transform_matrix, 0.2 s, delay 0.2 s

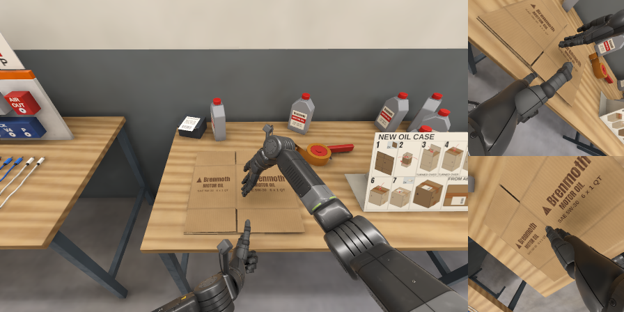R 584 17 910, 6 94 -34, 16 -34 -93, 30, tips 56 104 74, 27 143 97, 5 153 102, -17 144 98, -40 121 88. L 335 -93 845, 29 -91 -31, -71 -42 57, 13, tips 104 -64 62, 26 -144 97, 5 -40 64, -10 -37 59, -21 -38 55. Base. Head 0 43. Camera 74 0 1482, 72 0 -69, 0 -100 0
right matrix: 0.986 0.159 0.056 0.584 0.002 -0.341 0.940 0.017 0.169 -0.926 -0.337 0.910; gripper: 0.030; thumb: 0.056 0.104 0.074; index: 0.027 0.143 0.097; middle: 0.005 0.153 0.102; ring: -0.017 0.144 0.098; little: -0.040 0.121 0.088
left matrix: 0.643 -0.710 0.286 0.335 -0.058 -0.417 -0.907 -0.093 0.764 0.567 -0.309 0.845; gripper: 0.013; thumb: 0.104 -0.064 0.062; index: 0.026 -0.144 0.097; middle: 0.005 -0.040 0.064; ring: -0.010 -0.037 0.059; little: -0.021 -0.038 0.055
base: 0.000 0.000 0.000
head: -0.001 0.759

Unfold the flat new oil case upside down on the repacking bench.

right matrix: 0.984 0.166 0.058 0.583 0.002 -0.341 0.940 0.018 0.176 -0.925 -0.336 0.905; index: 0.027 0.144 0.096; ring: -0.017 0.145 0.098; little: -0.040 0.123 0.085
left matrix: 0.644 -0.710 0.285 0.336 -0.051 -0.412 -0.910 -0.091 0.764 0.571 -0.301 0.842; thumb: 0.104 -0.063 0.062; index: 0.026 -0.143 0.096; ring: -0.010 -0.037 0.060; little: -0.021 -0.037 0.055
head: -0.004 0.759
